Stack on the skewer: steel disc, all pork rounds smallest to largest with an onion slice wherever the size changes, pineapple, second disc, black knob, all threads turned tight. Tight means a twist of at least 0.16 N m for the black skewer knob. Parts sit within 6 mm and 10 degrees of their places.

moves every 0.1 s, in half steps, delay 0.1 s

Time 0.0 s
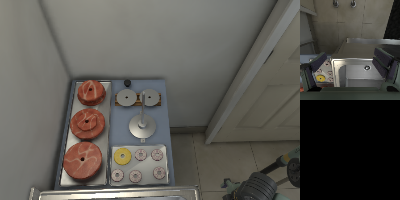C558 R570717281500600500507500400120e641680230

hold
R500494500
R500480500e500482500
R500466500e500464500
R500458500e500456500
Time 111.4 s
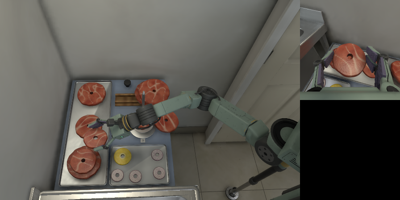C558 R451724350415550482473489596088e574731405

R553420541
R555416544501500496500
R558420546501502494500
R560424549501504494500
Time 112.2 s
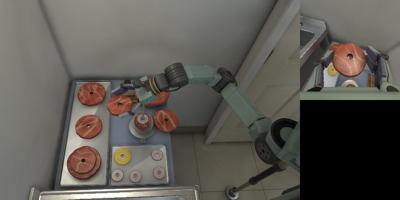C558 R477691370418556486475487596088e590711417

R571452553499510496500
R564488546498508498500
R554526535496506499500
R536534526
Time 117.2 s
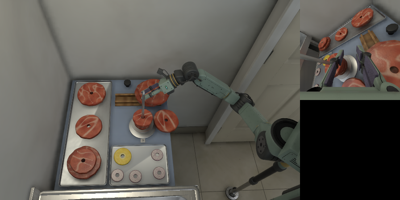C558 R497742411419555480518556581035e623755410

R427522536473524493500
R419530537475524493500
R415534536475526493500
R418536533476526495500
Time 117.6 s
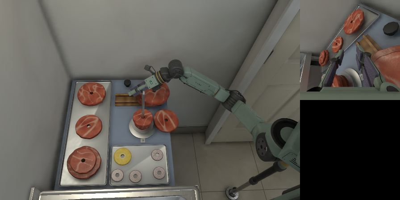C558 R479748419419556483535570563035e609752411

R421534529476526497500
R434528524476526499500
R447520520474528499500
R458514518474528499500
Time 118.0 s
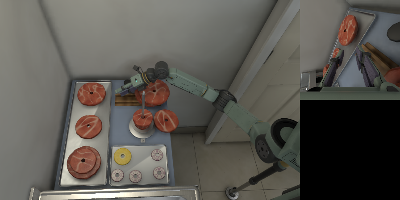C558 R464755425417555488547579540035e597750409

R466508516475526501500
R471506515475526501500
R469510512476526499500
R465518509480522500500
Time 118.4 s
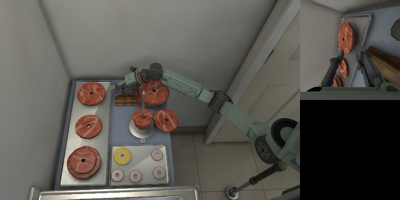C558 R457757428416553494552584513035e591750406

R466522507484516499500
R473522503490510500500
R482516500
R492508500
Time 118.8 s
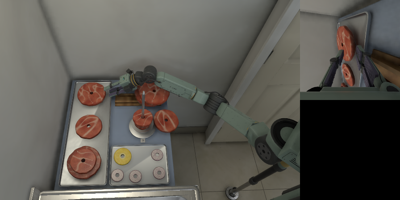C558 R451761429415553496553585502035e586750404

hold
hold
hold
hold
R494510499
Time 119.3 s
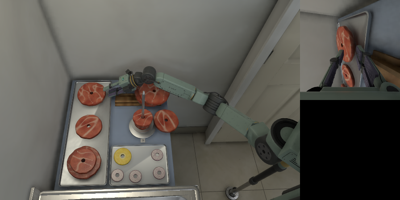C558 R451761429415553496553585503035e586750404

R486518499
R480518498
R478514500
R478510498
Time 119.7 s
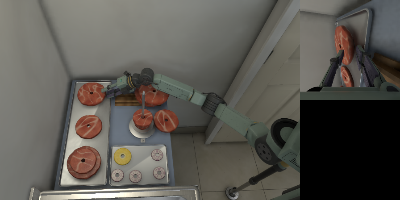C558 R447765429415553496553585503035e583749403

R480504498
R488500500
hold
R500498500500500502500
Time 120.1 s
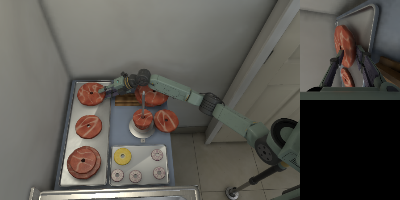C558 R444765429415553496553585502035e580748402

R500494500499500506500
R498488500500500510500
R498484500500500512500
R498486500500500510500
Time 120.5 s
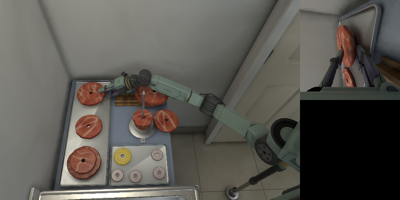C558 R444763429412547496547588502036e582750401

R500492500500500508500
R500496500
hold
hold
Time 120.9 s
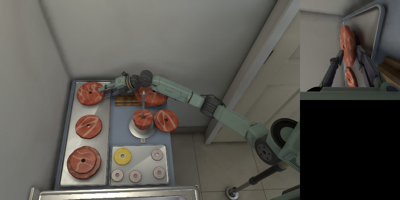C558 R444762429410544496544590502036e582751401

R500498500500500500479
hold
hold
hold
hold
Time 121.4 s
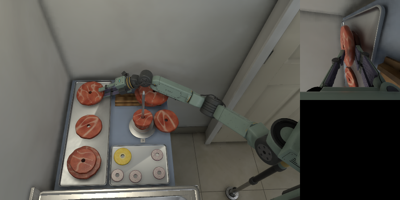C558 R444762429410544496544590502021e582751401

hold
hold
R498502500500500500494
hold
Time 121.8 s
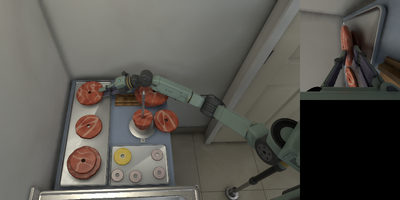C558 R444762429410544496544590502019e582752401

hold
R500502500
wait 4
R498492500500500500490
R498484500500500502500
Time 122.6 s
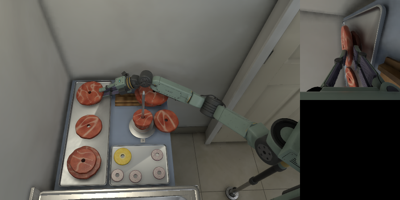C558 R444762429410543496543590502018e583752401

R498476500499500506500
R498472500499500506500
R496466499500500508494
R498460500500500508500
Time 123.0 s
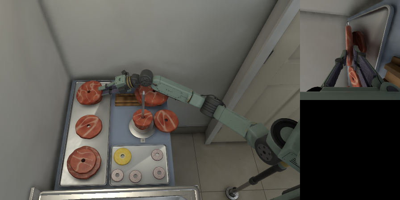C558 R443756429408539496538592502015e583752401

R510452500500502508500
R530446502500504508500
R563464500502506509500
R594486500502508509500e581568492
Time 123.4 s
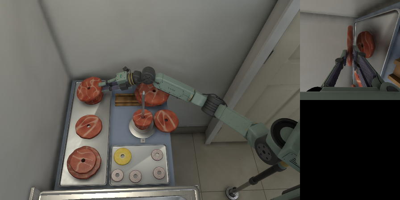C558 R447747429406534499534594502015e590754403

R606504499504508511500e589582475
R606510501504508511500e588578467
R606510503504506513500e586570460
R607506505503502515500
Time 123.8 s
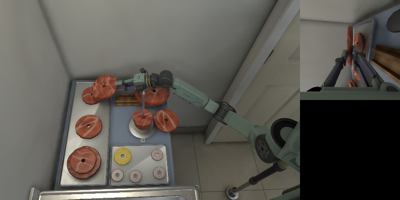C558 R471748429404528507528596502015e609771396

R609500506501498515500
R609498506501496515500
R605498505499498514500
R609498506499500516500
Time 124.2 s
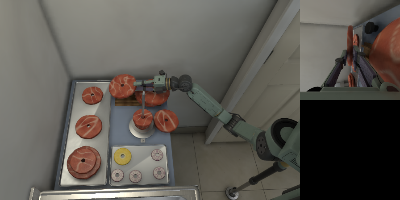C558 R491748430402519506519598504015e621780388

R610498500499502516500
R609498495499504516500
R607502493498504518500
R606508493496506518500
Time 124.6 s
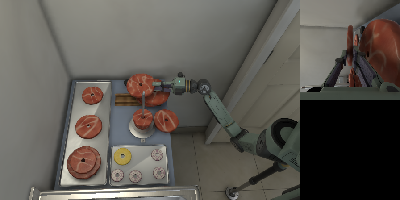C558 R519748430401507509507600502015e630793364

R593520492497506516500
R573528492499504514500
R546530495500502510500
R517524497
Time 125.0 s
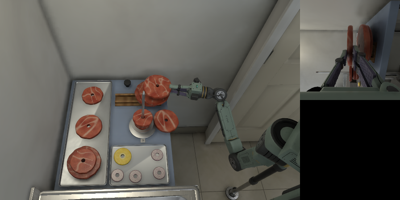C558 R538753428401497513497600501015e622798344

R502514498
R500506500
hold
hold
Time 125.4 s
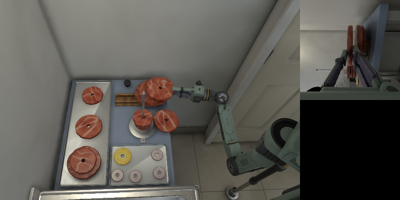C558 R538756428401497513497600501015e622799343

R500498498499500504500
hold
hold
hold
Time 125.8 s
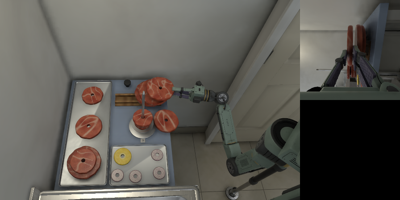C558 R539756428401496513496600500015e621799342

R500504502
R498510502
R498512502
R498512502500500498519
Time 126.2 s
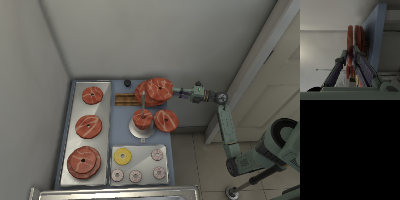C558 R538758428401496513496600500015e621799341

hold
hold
hold
hold
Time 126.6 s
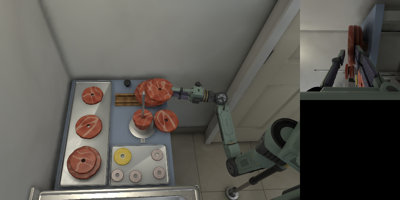C558 R538758428401497513497600500035e621799342

hold
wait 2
R513500498
R527498495
R542488492
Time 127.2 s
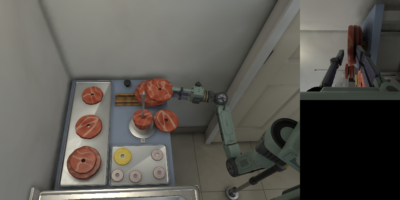C558 R540758428401497513497600500034e620799340

R546476487502498498540
R525460466509494496540
R495448444518488491540
R467448430523484488540
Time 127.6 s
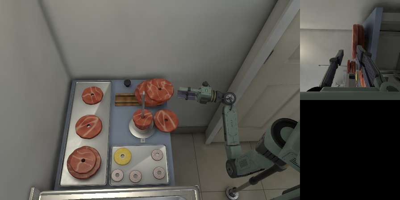C558 R547752423401499510499600505044e620799340

R449454427523482486540
R442460425523482486540
R438464424525482487540e525492550
R437466426525482489540e530486565
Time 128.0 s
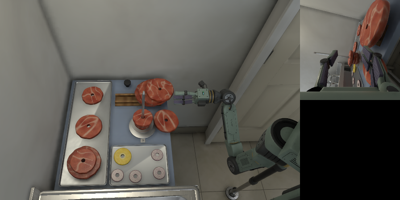C558 R537743408400508499507597521074e623798346

R439466427525482489537
R438464422525482487500
R438466422525484487500
R438468420527484487500
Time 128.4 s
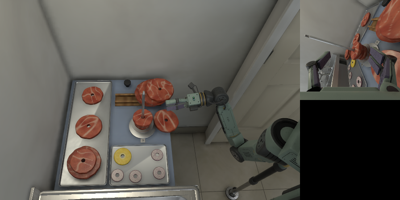C558 R521734390403521487514589543113e629791370

R438472420527484487500
R441476419527486487500
R441480417529488489500
R440490414530488492500
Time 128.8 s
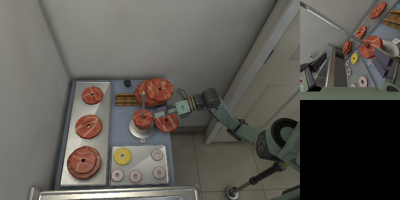C558 R508729372408534483517576562120e619776392

R436502420530488494500
R426512432531488496500e420446535
R417520445531488496500e424450525
R411526454533488498500e424454513
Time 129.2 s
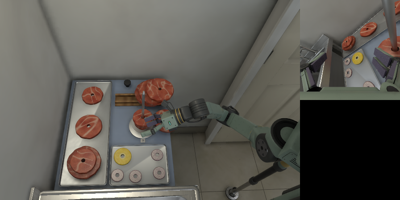C558 R493730356411543484514559580120e601764400

R409530463533486498500
R410530470531484500500
R412528472531484500500
R414528473533484498500
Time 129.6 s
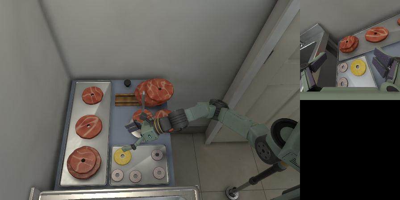C558 R473736347414548485504537593120e585754401

R416528473533484498500
R418528473531484498500
R422528474531484498500
R422532474531484498500
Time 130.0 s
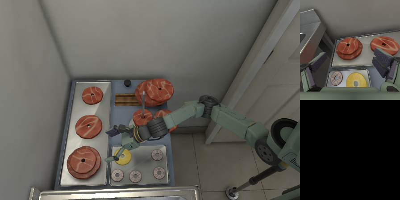C558 R455742341417554487493513599120e571744397

R424536474529486500500
R435538481522490500500
R448538485515492499500
R467530493506496499500
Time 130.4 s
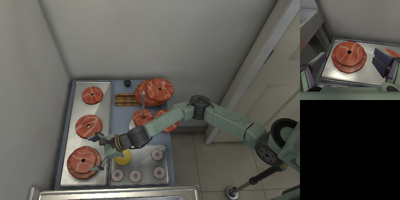C558 R439749335418557489483494598120e560738391

R482520498
R491512502
R497504504500500500500
hold
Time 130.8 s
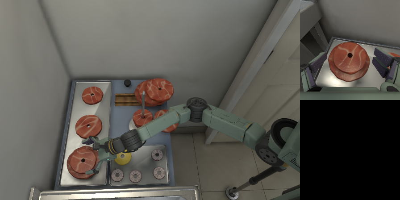C558 R435753334419557490482492598120e559739389

R500500500
hold
hold
hold
R494508501
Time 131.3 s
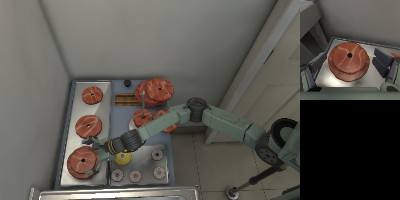C558 R435753334419557489482492598120e559739389

R488518500
R480528496
R476534495
R478532498
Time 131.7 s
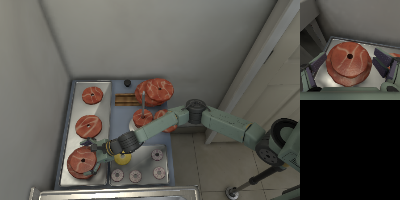C558 R431759334419557489482492598120e557740386

R486522499
R494510499
R498502500
hold
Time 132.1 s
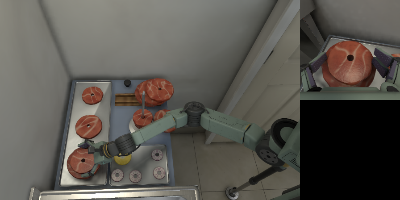C558 R429762333419557489482492598120e556741385

R500498500502500500487
hold
R500500500
hold
hold
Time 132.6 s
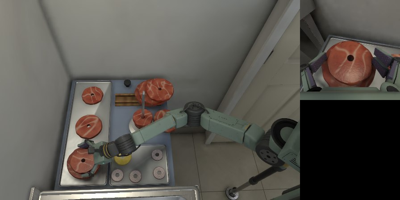C558 R429762333419557490482491598120e556741385

hold
hold
hold
hold
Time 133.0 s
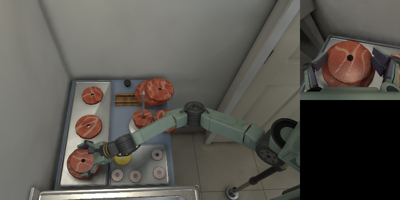C558 R430761334419557490482491598112e556741385

hold
hold
R500502500498500500495
hold
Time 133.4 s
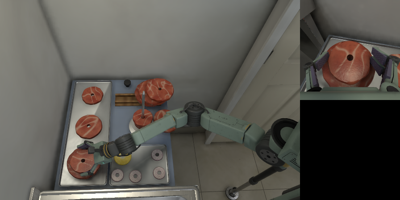C558 R430761334419557490482491598110e556741385

hold
hold
R498502500
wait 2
R498488500
R500470500500500500500e496478507
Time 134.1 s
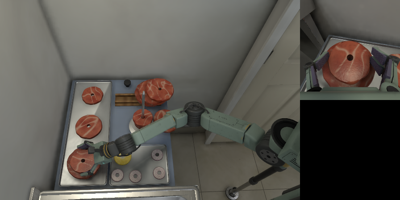C558 R430761334419557490482491598110e556741385

R511444508503498505500
R527428520506492511500
R546426536511486518500
R560430545516482522500
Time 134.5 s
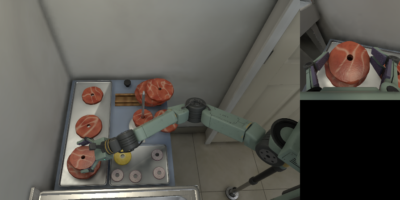C558 R434749336416553489479487597110e561737393

R564430547516480520500
R562424545518478512500
R555416542518478502500
R545410542516480491500
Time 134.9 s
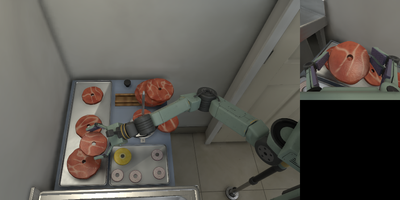C558 R447733346412545482467472590110e575729406

R529408547515482485500
R514416554512482480500
R495436575504482478500
R481468586498482479500
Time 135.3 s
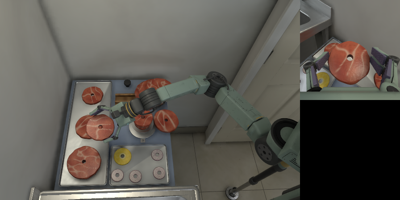C558 R453715358422557475451468581110e576710410

R477516585493482486500
R479554573487482491500
R473580556487486495500
R464590536488492498500
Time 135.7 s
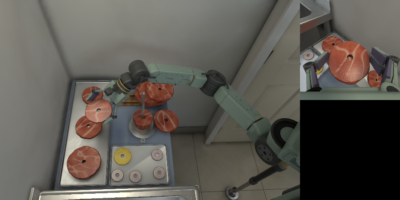C558 R448720376433563460437480575110e572716407

R454594517490496500500
R447594510490498500500
R446592505492500498500
R446592504492502498500
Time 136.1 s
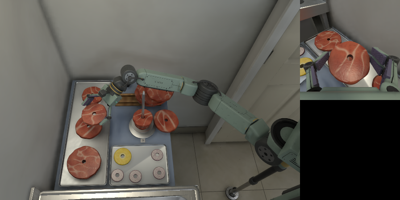C558 R437741380436559452434488574110e563725399

R455586501494504499500
R467576502496504499500
R482554500
R492530500
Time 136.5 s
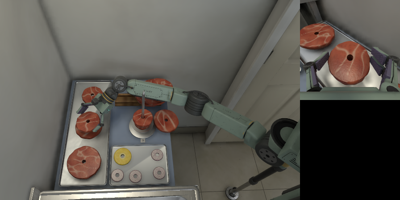C558 R429760380436558450434492575110e556729390

R498512500
hold
hold
hold
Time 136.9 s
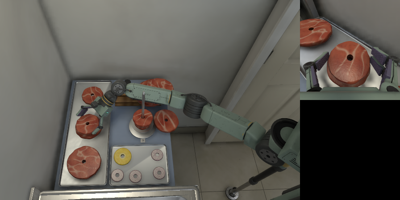C558 R428762380435558451435491575110e556730389

hold
R500504500
R500510500
R500512500
R500510500500500502510
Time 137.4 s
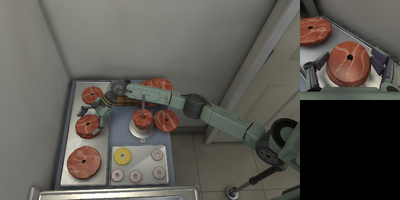C558 R428764380435558451435491575110e556731389

R500506500
hold
hold
hold
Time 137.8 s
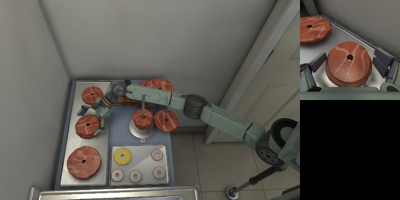C558 R428765380435557450435491575120e556732389

hold
R504486503
R509470506
R518446512496502497500
R524426513493506495460
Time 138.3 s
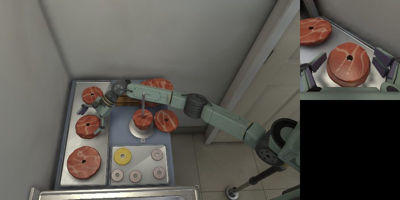C558 R429760381435557450435491576120e558730392

R525414507485514493460
R527412499480520490460
R526416493476524487460
R522422490476524487460
